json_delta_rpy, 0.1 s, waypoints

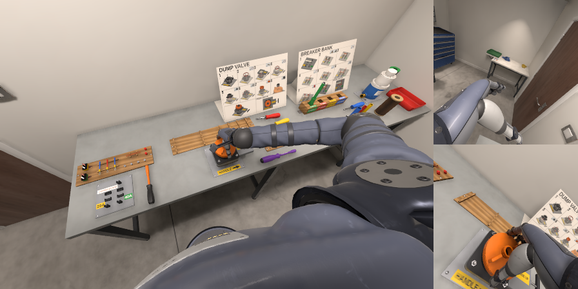R 471 -209 975, 0 0 -100, 100 2 0, 94, tips 15 -10 124, 21 100 126, 5 100 126, -12 95 122, -27 95 107. L 397 405 1463, 74 40 -54, 48 -88 0, 96, tips 15 12 123, 21 -106 124, 4 -106 125, -13 -107 122, -28 -104 102. Base. Head -22 57. Camera 114 -26 1614, 50 -21 -84, -38 -92 0

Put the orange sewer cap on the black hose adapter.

{"right": {"position": {"x": 0.0, "y": -0.5, "z": -1.8}, "rotation": {"roll": -0.1, "pitch": 0.0, "yaw": -9.8}, "grip": 0.82, "thumb": {"thumb_x": 0.1, "thumb_y": 28.3, "thumb_z": 4.3}, "index": {"index_x": -1.2, "index_y": -16.2, "index_z": 2.4}, "middle": {"middle_x": -0.6, "middle_y": -9.1, "middle_z": -0.7}, "ring": {"ring_x": -0.2, "ring_y": -3.7, "ring_z": -0.1}, "little": {"little_x": -0.9, "little_y": 1.3, "little_z": -1.0}}, "left": {"position": {"x": 0.9, "y": -0.8, "z": 0.1}}, "head": {"pan": 0.1, "tilt": -0.1}}
